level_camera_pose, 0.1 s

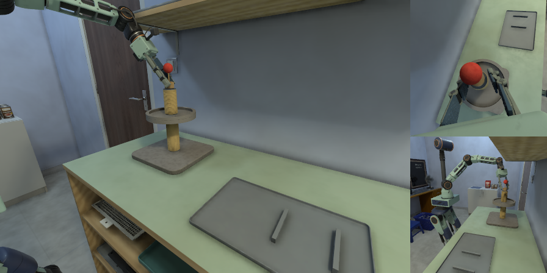R -156 52 813, 56 82 -8, -13 -1 -99, 52. Base. Camera 1232, 0 35 94, 100 1 0
R461513453556582492487499401052 B500500500

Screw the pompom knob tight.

R461513453556582512521499402052
